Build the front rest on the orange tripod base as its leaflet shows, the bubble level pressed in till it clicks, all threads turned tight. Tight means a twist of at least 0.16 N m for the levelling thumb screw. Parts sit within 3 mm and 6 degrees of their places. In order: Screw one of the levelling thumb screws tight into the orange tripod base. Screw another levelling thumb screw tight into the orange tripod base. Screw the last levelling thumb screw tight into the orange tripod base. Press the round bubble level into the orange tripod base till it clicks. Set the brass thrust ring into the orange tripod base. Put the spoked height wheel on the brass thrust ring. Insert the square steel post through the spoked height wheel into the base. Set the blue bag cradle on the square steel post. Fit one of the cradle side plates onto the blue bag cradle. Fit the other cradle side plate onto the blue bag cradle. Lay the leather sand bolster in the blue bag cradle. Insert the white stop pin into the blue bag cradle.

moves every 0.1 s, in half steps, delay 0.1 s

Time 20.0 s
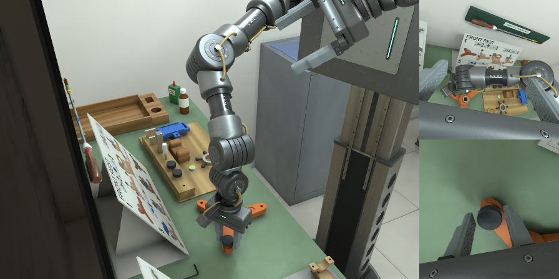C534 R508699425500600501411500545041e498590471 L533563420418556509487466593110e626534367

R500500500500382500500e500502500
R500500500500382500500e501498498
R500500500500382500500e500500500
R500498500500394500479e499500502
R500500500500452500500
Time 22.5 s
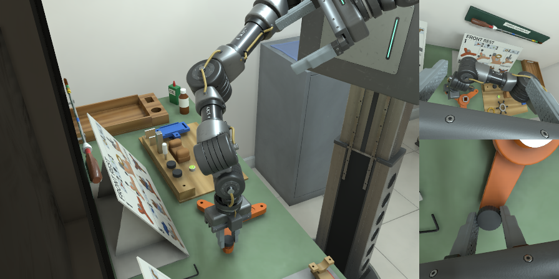C534 R508699425500600499593500537031e497610481 L533563420418556509487466593110e627535367

R500502500500618500500e503502499
R500502500500618500500e500496496
R500502500500610500500
R500502500500572500500e503504499
hold
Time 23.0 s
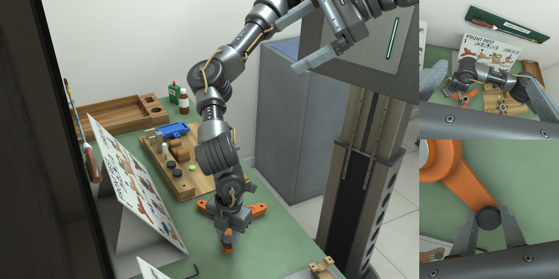C534 R508700425499600499580500440031e497611481 L533563420418556509487466593110e627535367

hold
hold
R500502500500476500510
R500502500500450500500
R500500500500418500500
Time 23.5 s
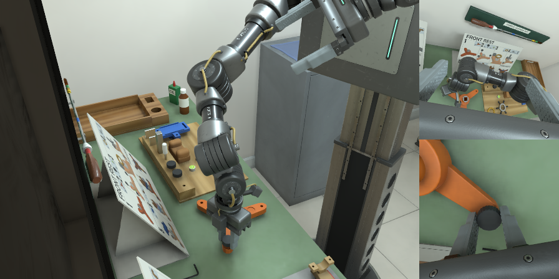C534 R508700425499600499575500434034e497610481 L533563420418556509487466593110e627535367

R500498500500396500500
R500498500500384500500
R500500500500382500500e494468487
R503500499500382500500
R501498498500384500500
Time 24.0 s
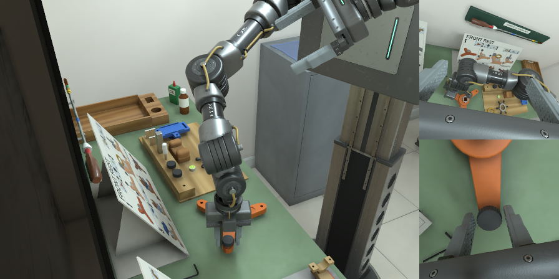C534 R508700425500600499599500516041e496605479 L533563420418556509487466593110e627535367

R500498500500384500500
R499500502500382500500
R501500503500382500500
R500500500500382500500
R502500501500382500500e507466481
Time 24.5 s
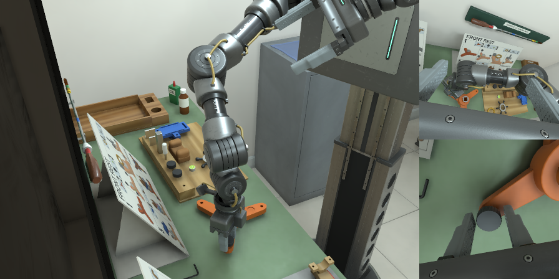C534 R508700425501600499536500593041e496598476 L533563420418556509487466593110e627535367

R501498498500382500500
R500498500500382500500
R500500500500382500500e508480488
R499500502500384500500e503494495
R502500501500384500500e502498501
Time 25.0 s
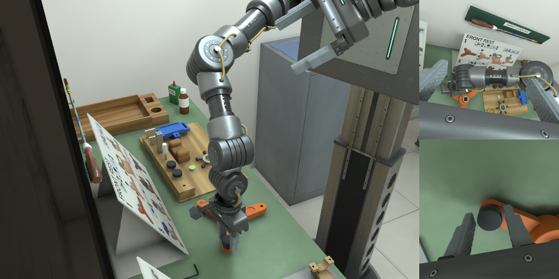C534 R508700425501600501436500577041e498591472 L533563420418556509487466593110e626535367

R500500500500382500500e502500501
R500500500500382500500e502498501
R500500500500384500500e500500500
R500498500500382500500e500496500
R500500500500380500500e500498500
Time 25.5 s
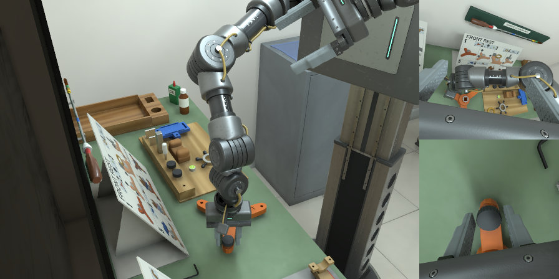C534 R508700425500600501401500485041e498590471 L533563420418556509487466593110e626534367

R500500500500392500479e498502503
R500500500500452500500
R500500500500520500500
R500500500500576500500
R500500500500604500500
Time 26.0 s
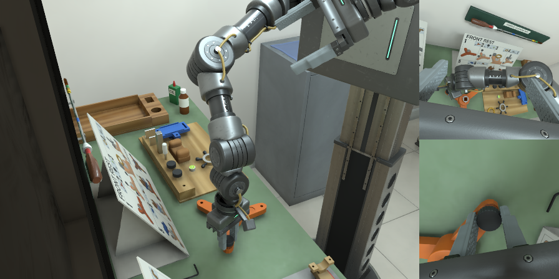C534 R508700425499600501426500433031e498592472 L533563420418556509487466593110e627535367

R500500500500616500500
R500500500498618499500
R500500500498618499500
R500500500500618500500
R500500500500618500500
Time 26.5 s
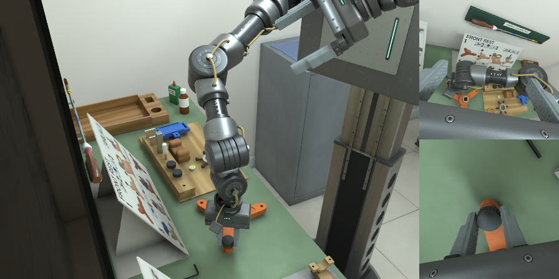C534 R508700425500600501403500524031e496599476 L533563420418556509487466593110e627535367

R500500500500618500500
R500500500500618500500
R500500500500620500500
R500500500500620500500
R500500500500618500500
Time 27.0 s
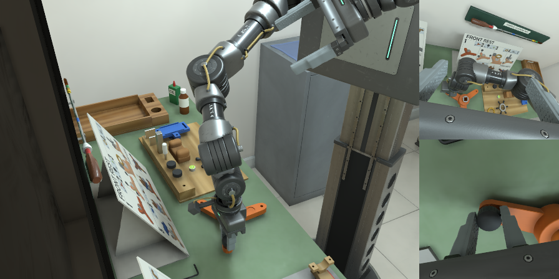C534 R508700425501600500473500596031e497607479 L533563420418556509487466593110e627535367

R500500500500616500500
R500500500500616500500e502508504
R500500500500618500500e499500502
R500500500500618500500e499500502
R500500500500618500500e499502502
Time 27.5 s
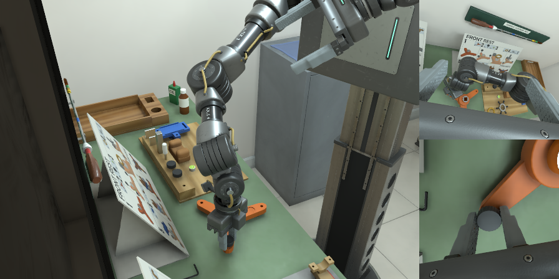C534 R508700425501600500562500578031e497611481 L533563420418556509487466593110e627535367

R500500500500618500500e500500500
R500500500500618500500e501500498
R500500500500618500500e501500498
R500500500500618500500e501500498
R500500500500612500500
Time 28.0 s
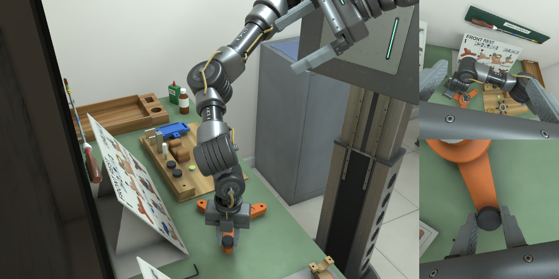C534 R508700425500600499597500476031e497611481 L533563420418556509487466593110e627535367

R500500500500572500500e503502499
hold
hold
hold
R500500500500476500510
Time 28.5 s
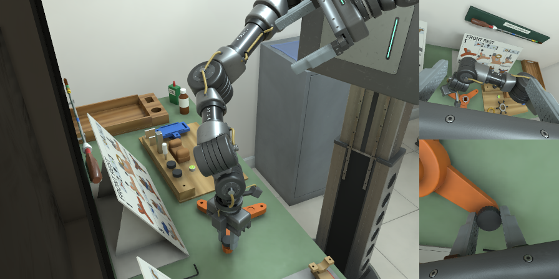C534 R508700425500600500571500430031e498611481 L533563420418556509487466593110e627535367

R500500500500450500500
R500500500500418500500
R500498500500396500500
R500500500500386500500
R500500500500382500500
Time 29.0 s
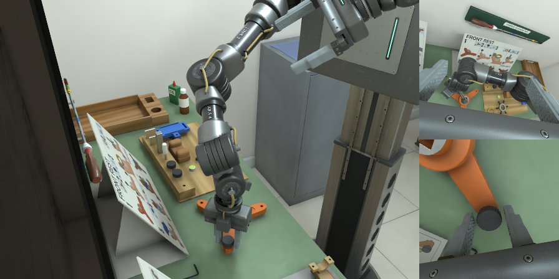C534 R508700425500600499597500475041e497609480 L533563420418556509487466593110e627535367

R502500501500380500500e496470488
R502498501500382500500
R500498500500384500500
R500500500500382500500
R500500500500382500500
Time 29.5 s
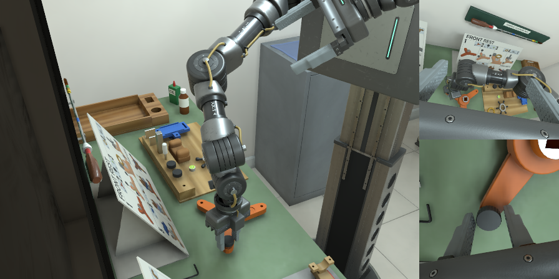C534 R508700425501600499571500571041e496602478 L533563420418556509487466593110e627534367

R500500500500382500500e504466483
R500498500500382500500
R502498501500382500500
R502500501500384500500
R500500500498382499500
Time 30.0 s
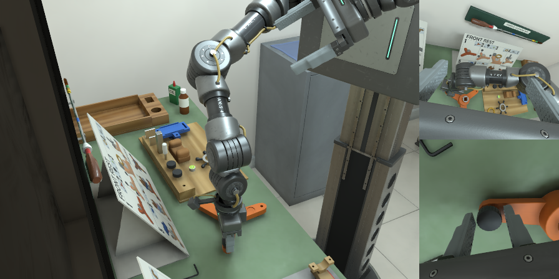C534 R508700425501600500474500597041e497594473 L533563420418556509487466593110e627535367

R499500502498382499500e504482490
R499498502500382500500e502494497
R500500500500382500500e502500501
R500500500500382500500e502500501
R500500500500382500500e501500503
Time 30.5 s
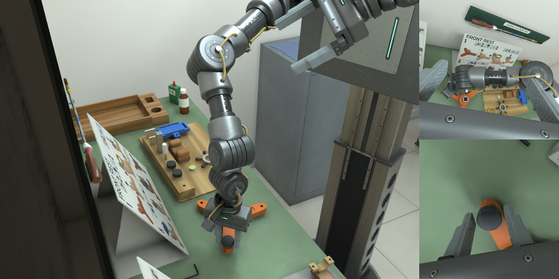C534 R508700425501600501407500536041e498591471 L533563420418556509487466593110e626535367

R500500500500382500500e501504498
R500500500500380500500e500500500
R500500500500392500479e500500500
R500498500500452500500
R500500500500520500500
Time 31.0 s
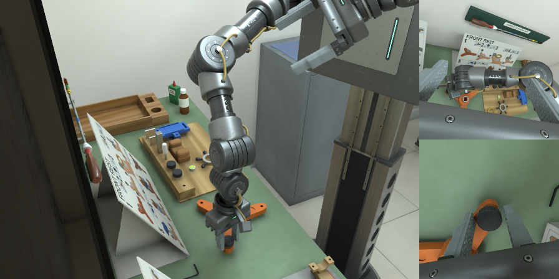C534 R508700425500600501428500431041e498591471 L533563420418556509487466593110e627535367

R500500500500574500500
R500500500500604500500
R500500500500616500500
R500500500500620500500
R502500501500618500500
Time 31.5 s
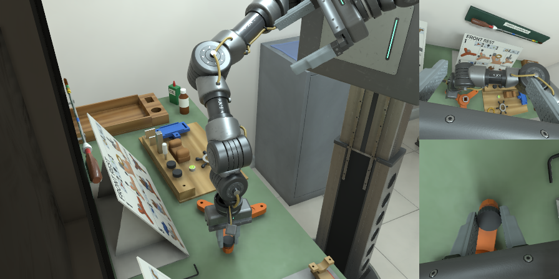C534 R508700425500600501401500483031e497596474 L532563420418556509487466593110e627535367

R502500501500618500500
R502500501500618500500
R502500501500618500500
R502500501500618500500
R502500501500618500500
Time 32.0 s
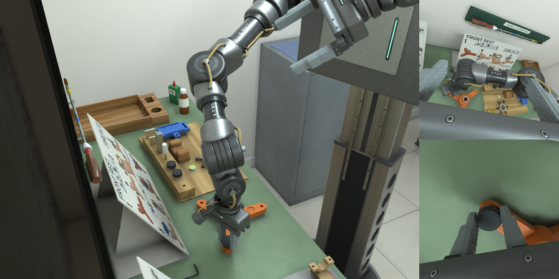C534 R508700425501600500436500577031e496604478 L532563420418556509487466593110e627535367

R502500501500618500500
R500500500500618500500
R500500500500618500500
R500500500500618500500e506516506
R500500500500618500500e503506502
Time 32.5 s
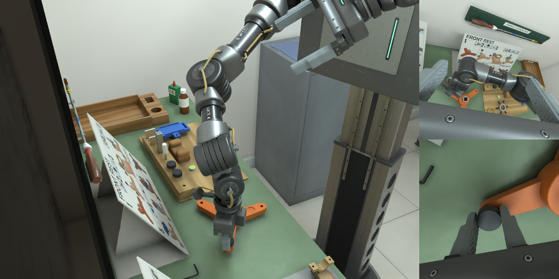C534 R508700425501600499535500594031e497611481 L533563420418556509487466593110e627535367

R500502500500618500500e501500498
R500502500500618500500e501500498
R500502500500618500500e501500498
R500502500500618500500e501500498
R500502500500618500500e501502498
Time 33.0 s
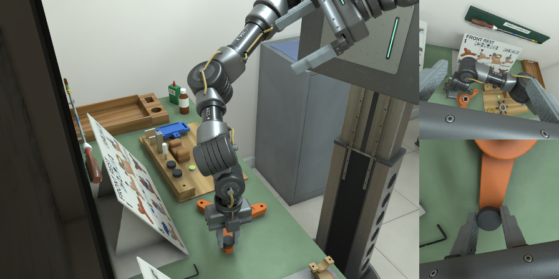C534 R508700425500600499599500517031e498611482 L533563420418556509487466593110e626534367

R500502500500620500500e503502499
R500502500500610500500e503498495
R500502500500572500500
R500500500500530500500
hold
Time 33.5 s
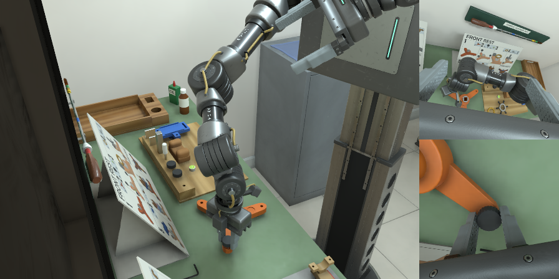C534 R508700425499600500575500434031e498611481 L533563420418556509487466593110e627535367

hold
hold
R500500500500476500510
R500500500500448500500
R500500500500418500500
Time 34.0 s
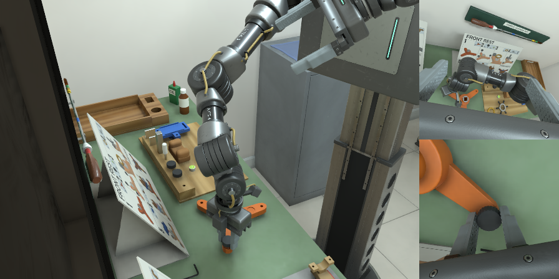C534 R508700425499600500578500437031e498611481 L533563420418556509487466593110e627535367

R500500500500396500500
R500500500500386500500
R500500500500382500500e494470487
R500500500500382500500
R500498500500380500500
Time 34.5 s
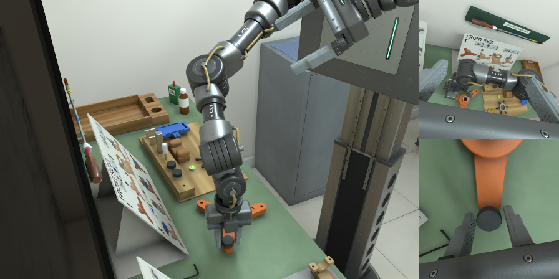C534 R508700425500600499597500526041e496606479 L533563420418556509487466593110e627535367

R502500501500380500500
R500498500500382500500
R500500500500384500500e504468483
R500500500500384500500
R500498500500382500500
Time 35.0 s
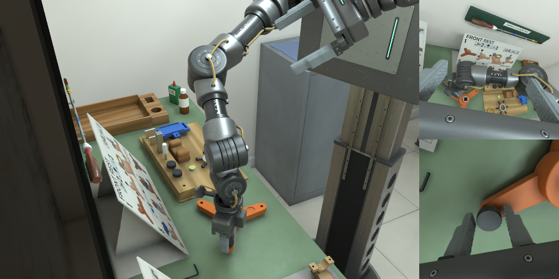C534 R508700425501600499536500593041e496599476 L533563420418556509487466593110e627534367

R500498500500382500500
R500500500500382500500
R502500501500382500500
R501500503500382500500e503486495
R499498502500382500500e500498500
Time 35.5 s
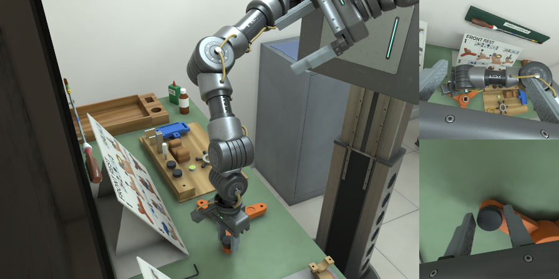C534 R508700425501600501429500570041e498591472 L533563420418556509487466593110e626534367

R499500502500382500500e500500500
R500500500500382500500e502498501
R500500500500382500500e502500497
R500500500500384500500e500500500
R500500500500382500500e500500500
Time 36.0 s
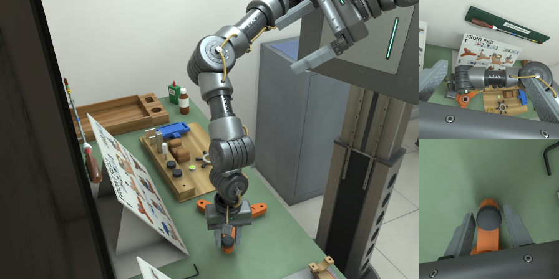C534 R508700425500600501403500474041e498591471 L533563420418556509487466593110e627534367

R500498500500394500479e500498500
R500500500500452500500
R500500500500520500500
R500500500500574500500
R500500500500602500500
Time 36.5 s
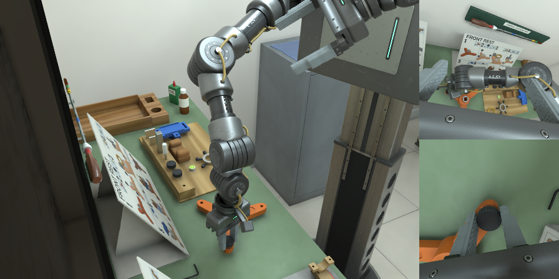C534 R508700425499600501421500438031e498592471 L533563420418556509487466593110e627535367

R500500500498616499500
R500500500498620499500
R500500500500618500500
R502500501500618500500
R502500501500618500500
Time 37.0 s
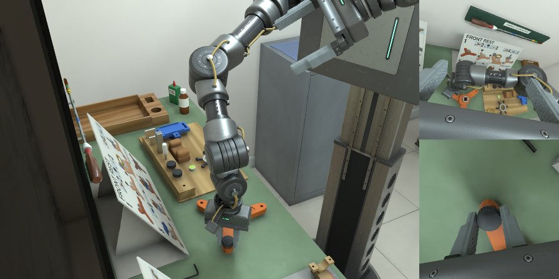C534 R508700425500600501406500535030e497599475 L533563420418556509487466593110e627535367

R502500501500618500500
R500500500500618500500
R500500500500618500500
R500500500500618500500
R500500500500618500500
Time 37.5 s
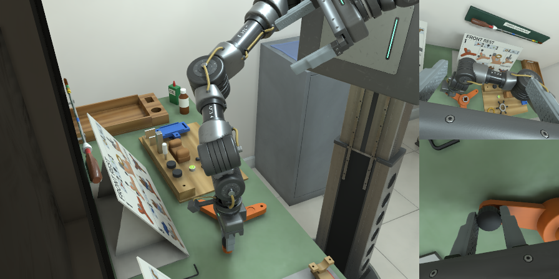C534 R508700425501600500483500599030e497607479 L533563420418556509487466593110e627535367

R500500500500618500500
R500500500500618500500
R500500500500618500500e501510506
R500500500500618500500e499500502
R500500500500618500500e500498500
